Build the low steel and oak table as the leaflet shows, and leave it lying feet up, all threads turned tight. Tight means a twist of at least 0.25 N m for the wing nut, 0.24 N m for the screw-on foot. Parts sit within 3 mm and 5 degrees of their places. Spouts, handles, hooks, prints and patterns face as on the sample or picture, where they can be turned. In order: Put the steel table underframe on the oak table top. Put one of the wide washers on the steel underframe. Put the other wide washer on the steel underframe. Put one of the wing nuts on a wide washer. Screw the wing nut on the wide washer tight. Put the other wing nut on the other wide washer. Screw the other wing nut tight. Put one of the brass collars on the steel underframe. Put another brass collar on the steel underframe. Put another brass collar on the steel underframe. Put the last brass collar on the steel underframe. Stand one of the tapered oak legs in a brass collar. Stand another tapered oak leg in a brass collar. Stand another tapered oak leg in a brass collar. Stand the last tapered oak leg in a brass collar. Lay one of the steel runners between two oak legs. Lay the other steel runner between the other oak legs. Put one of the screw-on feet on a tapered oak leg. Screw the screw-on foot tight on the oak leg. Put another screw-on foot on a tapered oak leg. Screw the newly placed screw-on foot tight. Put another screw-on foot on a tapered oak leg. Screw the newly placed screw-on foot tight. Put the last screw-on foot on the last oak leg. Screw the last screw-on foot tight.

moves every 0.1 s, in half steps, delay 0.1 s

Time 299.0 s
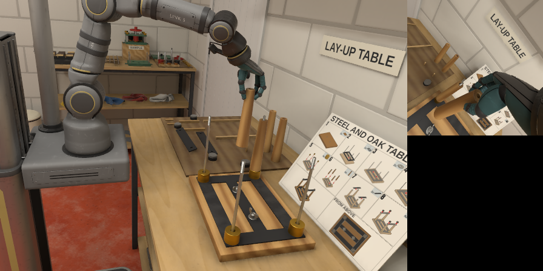C524 R539557462504600499594497534020t513523604i521556605m504555605e437507464

R483430368500528500500
R484432367499528502500
R483432368499528502500
R481434367500528500500
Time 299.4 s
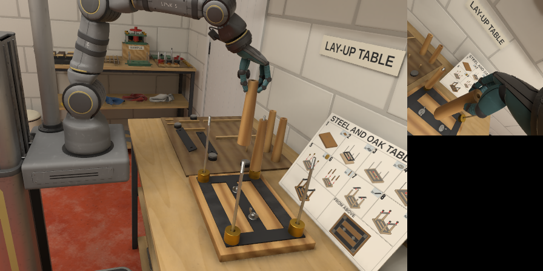C524 R536547441503600498598497519020t513523604i521556605m504555605e438507462

R481434367500528500500
R481436364500528500500
R481440367500528500500
R482450372500526500500
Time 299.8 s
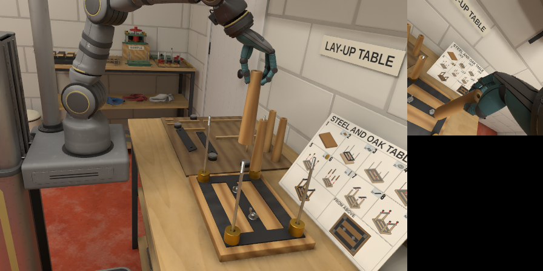C524 R534536420503600498600497504020t513523604i521556605m504555605e444509458

R483462386498524499500
R486484415497518500500
R488502443
R493508471500506500500
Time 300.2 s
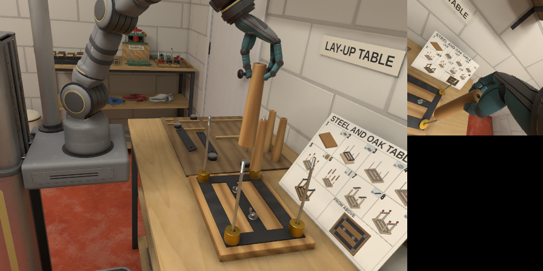C524 R531531403503600497600497492020t513523604i521556605m504555605e449513452

hold
hold
hold
hold
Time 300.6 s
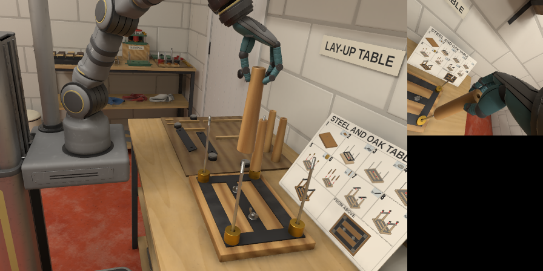C524 R530532401503600498599497490020t513523604i521556605m504555605e449513452

hold
hold
R500510500
R498522499501500498500
R498530499
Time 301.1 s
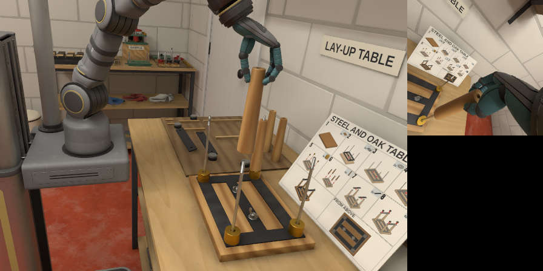C524 R530533401503600498599497490020t513523604i521556605m504555605e449512452

R498532499
R498528499
R500524500
R500522500t501520493i497488496m501490496
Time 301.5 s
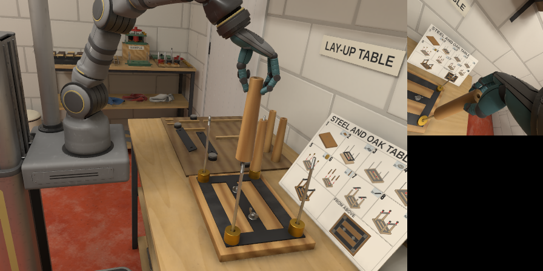C524 R530538400504600498599496490020t513523604i521556605m504555605e447511453

R500518500
R500514500
hold
hold
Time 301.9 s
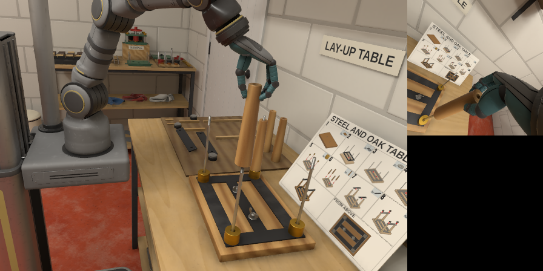C524 R530541400504600498599496490020t512522604i519556605m506555605e447511454

hold
hold
hold
hold
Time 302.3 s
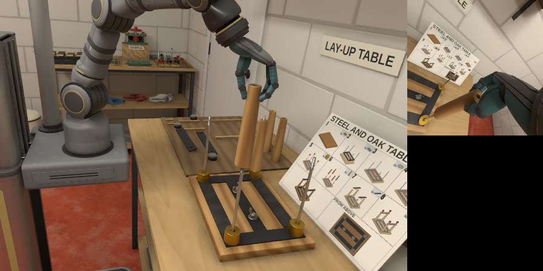C524 R530541400504600498599496490020t512522604i519556605m506555605e447511454

hold
R503514500
R503532500
R502558501
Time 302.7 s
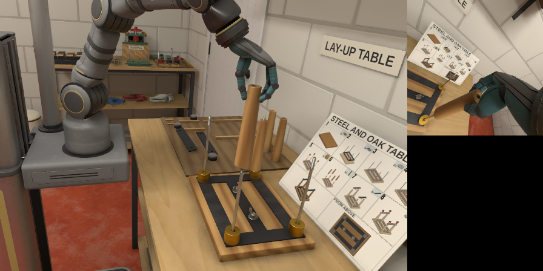C524 R530543400504600498599496490020t512522604i519556605m506555605e446511454

R500582500
R499604502
R500620500
R502628501
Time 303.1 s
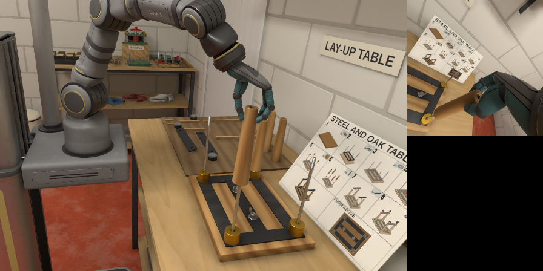C524 R530557400504600498599496490020t512522604i519556605m506555605e445510455

R500630500
R499622502500500500500
R499608502e522512495
R499584502
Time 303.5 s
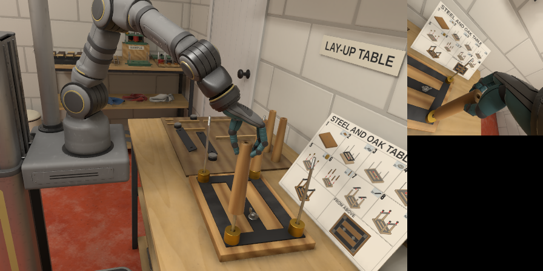C524 R530577400504600498599496490020t512522604i519556605m506555605e448512454

R500564500
R502546501t504521494i499489497m499490496
R502532501
R500522500
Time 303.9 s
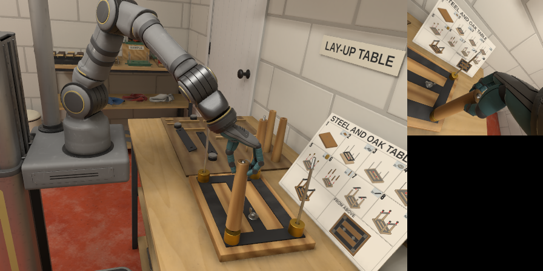C524 R530586400504600498599496490020t513522604i520556605m505555605e450513453

R499516502t502516495i499492497m500492497
Rt500505499i500497499m500497499
R502504501t499499500i499500500m500501500
Rt500499500i500501500m500501500
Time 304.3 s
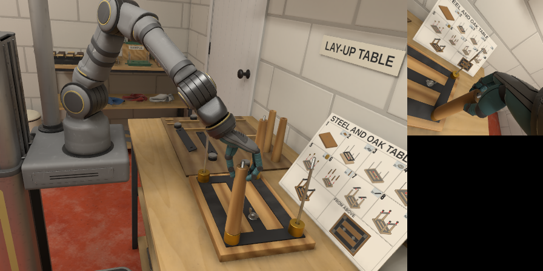C524 R530587400504600498599496490022t512521605i520557605m505556605e451513453

Rt500498500i499502500m500502500
Rt500498500i500502500m500502500
Rt500494500i500506500m500506500
Rt501493500i500507500m500508500
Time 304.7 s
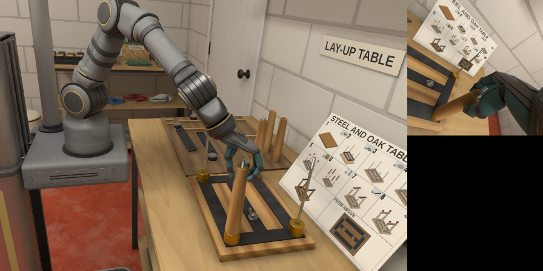C524 R530588400504600498599496490028t512519605i519560605m505559605e451513453

hold
Rt501497500i500503500
Rm500501500
hold
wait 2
